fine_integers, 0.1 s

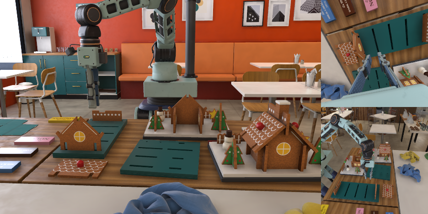R 573 -222 169, 0 0 -100, -100 2 0, 25. Base. Camera 1517 57 382, -97 -5 -24, -5 100 -1
57334,-22231,16942,-21983,22416,-40,2454,0,0,0

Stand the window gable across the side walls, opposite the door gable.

57325,-22239,16948,-21985,22427,0,2455,4045,-2089,-5
